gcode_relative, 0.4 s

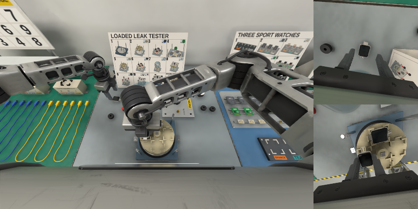R 239 46 120, 0 0 -100, -1 -100 0, 33. L 479 251 56, 0 0 -100, 98 -18 0, 58. Base. Head 0 58. Camera 109 0 528, 53 0 -85, 0 -100 0

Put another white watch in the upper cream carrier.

T1 G91 G1 X-0.1 Y-0.9 Z-12.7 A0.0 B0.0 C0.5 S0.1
T2 G91 G1 X-3.9 Y-5.5 Z-13.1
